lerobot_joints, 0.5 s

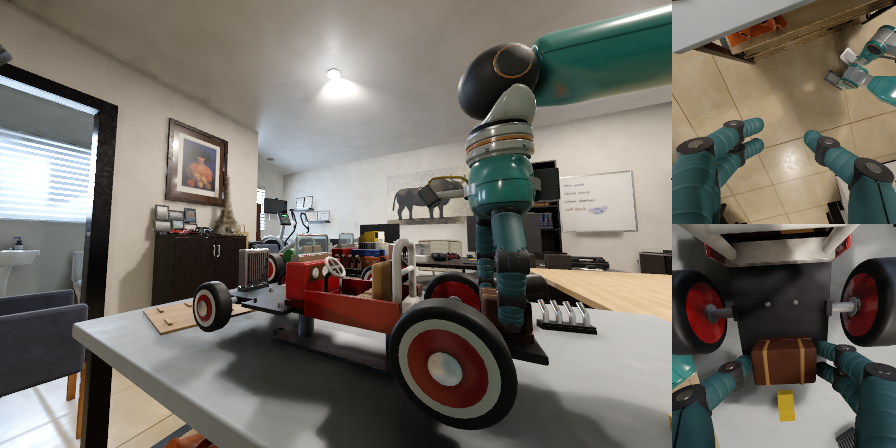R joints 128 89 -86 134 106 -82 110, 384 -222 90, 0 1 -100, 78 -63 -1, 60, tips 0 -39 146, 12 38 147, -12 38 147. L joints 121 105 -62 118 -63 106 -103, 392 343 216, 0 0 -100, -87 -50 0, 39, tips 0 29 145, 12 -28 147, -12 -28 146. Torso joints 354. Base. Camera 178 -14 154, 99 -16 7, -16 -99 0
{"right_j1.pos": 127.6, "right_j2.pos": 89.5, "right_j3.pos": -86.0, "right_j4.pos": 133.9, "right_j5.pos": 106.3, "right_j6.pos": -82.5, "right_j7.pos": 109.6, "right_grip.pos": 47, "right_thumb_x.pos": 0.0, "right_thumb_y.pos": -38.5, "right_thumb_z.pos": 145.6, "right_index_x.pos": 11.5, "right_index_y.pos": 38.4, "right_index_z.pos": 146.7, "right_middle_x.pos": -11.5, "right_middle_y.pos": 38.4, "right_middle_z.pos": 146.5, "left_j1.pos": 121.0, "left_j2.pos": 104.6, "left_j3.pos": -61.8, "left_j4.pos": 117.7, "left_j5.pos": -62.6, "left_j6.pos": 106.4, "left_j7.pos": -103.4, "left_grip.pos": 31, "left_thumb_x.pos": 0.0, "left_thumb_y.pos": 28.7, "left_thumb_z.pos": 145.5, "left_index_x.pos": 11.5, "left_index_y.pos": -27.8, "left_index_z.pos": 146.5, "left_middle_x.pos": -11.5, "left_middle_y.pos": -27.8, "left_middle_z.pos": 146.5, "t1.pos": 354.0, "forward.pos": 0.0, "left.pos": 0.0, "turn_left.pos": 0.0}

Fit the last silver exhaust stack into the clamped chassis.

{"right_j1.pos": 129.0, "right_j2.pos": 90.0, "right_j3.pos": -84.7, "right_j4.pos": 133.2, "right_j5.pos": 108.6, "right_j6.pos": -84.4, "right_j7.pos": 109.0, "right_grip.pos": 51, "right_thumb_x.pos": 0.0, "right_thumb_y.pos": -40.7, "right_thumb_z.pos": 145.5, "right_index_x.pos": 11.5, "right_index_y.pos": 40.7, "right_index_z.pos": 146.7, "right_middle_x.pos": -11.5, "right_middle_y.pos": 40.7, "right_middle_z.pos": 146.5, "left_j1.pos": 121.1, "left_j2.pos": 104.6, "left_j3.pos": -61.8, "left_j4.pos": 117.7, "left_j5.pos": -62.6, "left_j6.pos": 106.4, "left_j7.pos": -103.4, "left_grip.pos": 32, "left_thumb_x.pos": 0.0, "left_thumb_y.pos": 29.0, "left_thumb_z.pos": 145.8, "left_index_x.pos": 11.5, "left_index_y.pos": -28.1, "left_index_z.pos": 146.2, "left_middle_x.pos": -11.5, "left_middle_y.pos": -28.1, "left_middle_z.pos": 146.1, "t1.pos": 354.1, "forward.pos": 0.0, "left.pos": 0.0, "turn_left.pos": 0.0}
